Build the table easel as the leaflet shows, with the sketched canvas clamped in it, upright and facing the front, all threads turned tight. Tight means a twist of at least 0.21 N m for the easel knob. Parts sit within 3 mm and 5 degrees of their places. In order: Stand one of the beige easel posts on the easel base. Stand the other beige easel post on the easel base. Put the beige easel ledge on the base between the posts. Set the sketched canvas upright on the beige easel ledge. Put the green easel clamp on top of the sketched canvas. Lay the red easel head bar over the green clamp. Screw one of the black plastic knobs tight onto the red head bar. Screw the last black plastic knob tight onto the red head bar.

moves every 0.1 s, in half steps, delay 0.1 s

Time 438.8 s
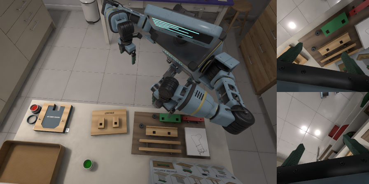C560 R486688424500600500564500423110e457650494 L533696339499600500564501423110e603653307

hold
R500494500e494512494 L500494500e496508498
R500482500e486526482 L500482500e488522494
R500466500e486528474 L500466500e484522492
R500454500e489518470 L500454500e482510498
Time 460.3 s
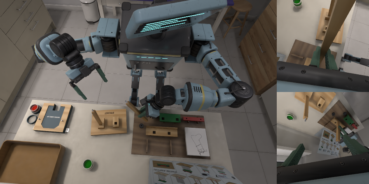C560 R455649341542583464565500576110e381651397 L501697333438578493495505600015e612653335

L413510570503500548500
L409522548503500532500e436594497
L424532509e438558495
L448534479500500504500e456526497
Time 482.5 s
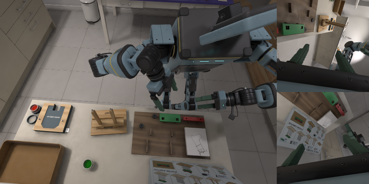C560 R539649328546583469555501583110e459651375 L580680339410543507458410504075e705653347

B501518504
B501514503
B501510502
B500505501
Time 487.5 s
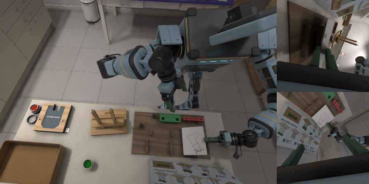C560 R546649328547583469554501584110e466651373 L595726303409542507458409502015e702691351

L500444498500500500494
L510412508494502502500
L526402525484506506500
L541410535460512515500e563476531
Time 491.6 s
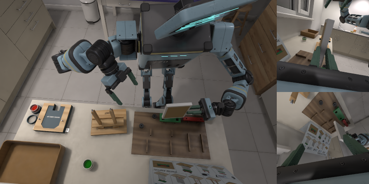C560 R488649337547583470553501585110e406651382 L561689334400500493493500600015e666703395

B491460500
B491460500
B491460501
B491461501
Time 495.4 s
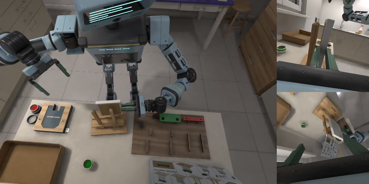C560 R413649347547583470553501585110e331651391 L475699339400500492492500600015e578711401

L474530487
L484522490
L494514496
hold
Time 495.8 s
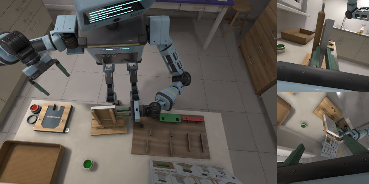C560 R413649347547583470553501585110e331651391 L470704336400499492492499600015e574713399

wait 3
L500498500
hold
L500498498
hold
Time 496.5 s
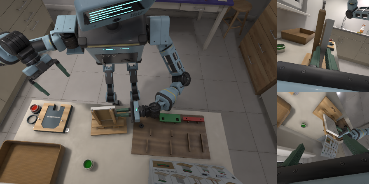C560 R413649347547583470553501585110e331651391 L470705336400500492492499600015e574713399

L500498500
hold
hold
L500502498500500504500
L498504496500500506500
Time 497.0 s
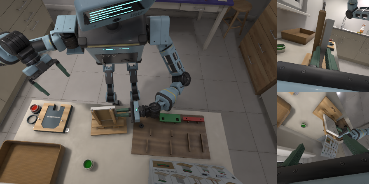C560 R413649347547583470553501585110e331651391 L470705336400499492492499600015e574713399

L498508496
L500510498
L500510500
L500510502
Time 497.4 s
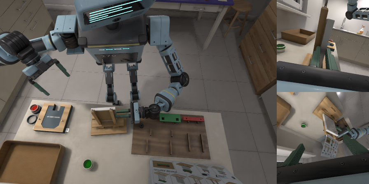C560 R413649347547583470553501585110e331651391 L470707335400497492492499600015e572715400

L500512500
L500512500
L500510500
L500500500
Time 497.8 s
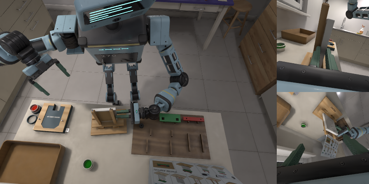C560 R413649348547583470552501585110e331651391 L470708335400497492492499600015e572716401

hold
hold
hold
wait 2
L500500500500502498500
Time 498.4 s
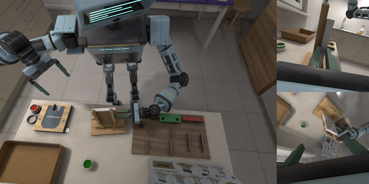C560 R413649347547583470553501585110e331651391 L470708335400497492492499600015e572716400

L500500500500500494500
hold
hold
hold
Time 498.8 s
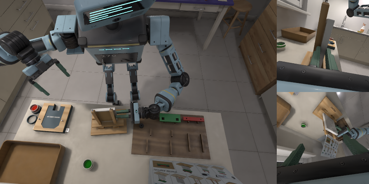C560 R413649347547583470553501585110e331651391 L470708335400500492492500600015e573714400

L500500500500500500540
L500500500500500500540
L500500500500500500540
L500500500500500500536
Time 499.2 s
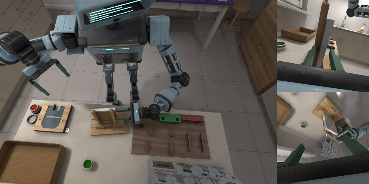C560 R413649347547583470552501585110e331651391 L470708335400500492492499600044e573714400

hold
hold
hold
hold
L518498502
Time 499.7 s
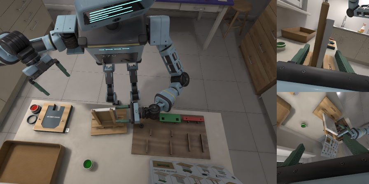C560 R413649347547583470552501585110e331651391 L470708335400500492492499600073e573714400

L552496505
L586498506500502492500
L610502508500504480500
L620506510501504470500
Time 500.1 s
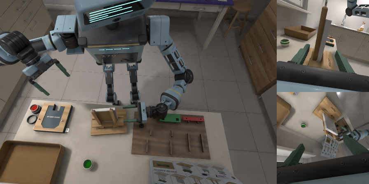C560 R413649347547583470552501585110e331651391 L487708336400507493493500600073e583709405

L622510510501506462500
L622514510501506454500
L624516510501508450500
L626516510501508450500
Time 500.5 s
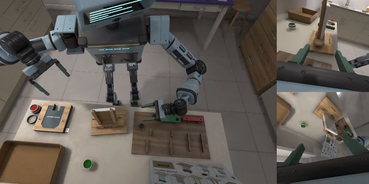C560 R413649347547583470552501585110e331651391 L510711338406534496497501600073e595697408

L628516510501508450500
L626516510501508452500
L624516510501508456500e524448512
L608514508501506466500e518458512
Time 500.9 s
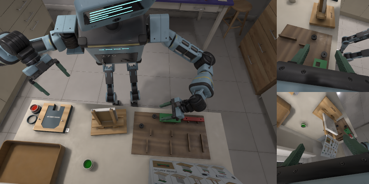C560 R413649347547583470553501585110e331651391 L538714340424565501503501600073e604683411

L586508506502504476500
L554506505502504486500
L524502502
L506500500500500498500
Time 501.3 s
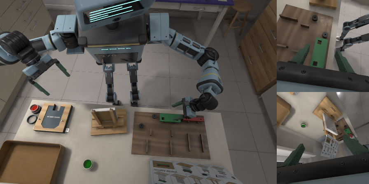C560 R413649347547583470552501585110e331650392 L554716341436576504506499600073e607676414

L500500498
hold
L498522498
L500560496498500500500
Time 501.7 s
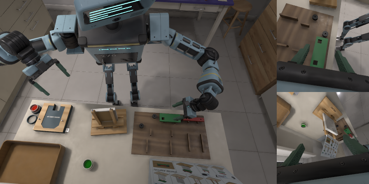C560 R413649347547583470553501585110e331650392 L554717341436577504506500600073e607677413

L500582496
L500580498
L502566498
L502546500
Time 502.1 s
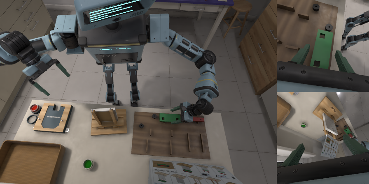C560 R413649347547583470553501585110e331650392 L554732340436577504506500600073e605682413

L500528500
L500512500
hold
L500500500
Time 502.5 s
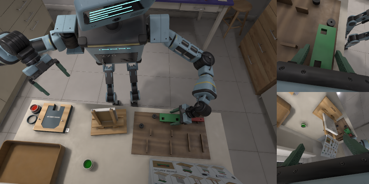C560 R413649347547583470553501585110e331650392 L554738340436577503506500600073e604684413

hold
L500500500500500500469
hold
hold
hold
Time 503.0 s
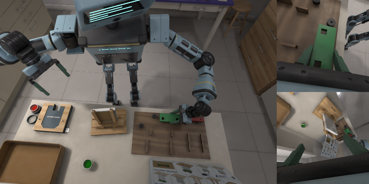C560 R413649347547583470552501585110e331650392 L554738340436577503506500600052e604684413

hold
hold
L500482500
L500448500
L488418502
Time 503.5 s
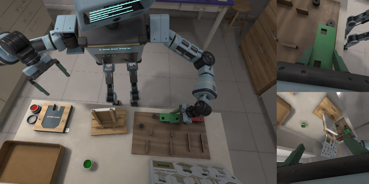C560 R413649347547583470553501585110e331650392 L554735340436577503506500600052e604684413

L464404507
L440404511500498500500
L422410513
L412416516500496500500
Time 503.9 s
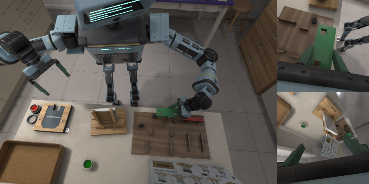C560 R413649347547583470553501585110e331650392 L545715342436577502505501600052e606678413

L408424518502494500500e493486470
L406426518500494502500
L406428516500494502500
L406428516500492500500
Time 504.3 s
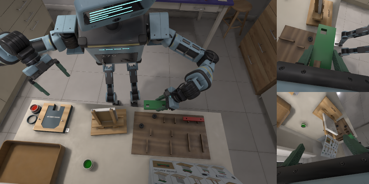C560 R413649347547583470552501585110e331651391 L525698346436577500501501600052e605675407

L404428516500492500500
L404430516500492500500
L402430516502494502500
L400434512500494502500e444472421
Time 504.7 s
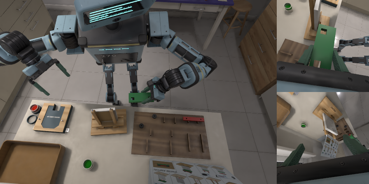C560 R413649347547583470553501585110e331651391 L502681350436577497495500600052e595673389

L398438510
L396450502500498500500
L396468490
L406484482
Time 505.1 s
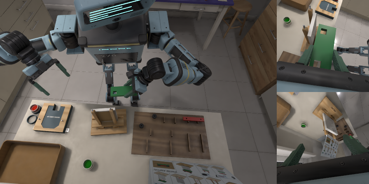C560 R413649347547583470553501585110e331650391 L479670351437577496493500600052e578666372

L424498477
L452504483
L480504492
hold
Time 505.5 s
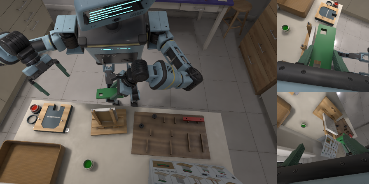C560 R413649347547583470553501585110e331650391 L468670348436577496493500600052e569665366

hold
hold
hold
L479504468500498500500
L459510437
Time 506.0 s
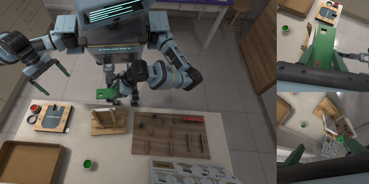C560 R413649347547583470552501585110e331650392 L467670347436577496493500600052e567665365

L451520427
L457530435
L475538462498498502500
L492538488
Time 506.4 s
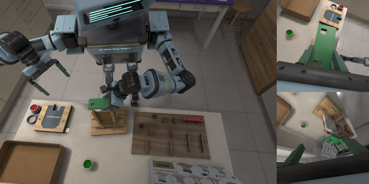C560 R413649347547583470553501585110e331650392 L458674334436577496492499600052e558666361

L500524500
L502508500
hold
hold
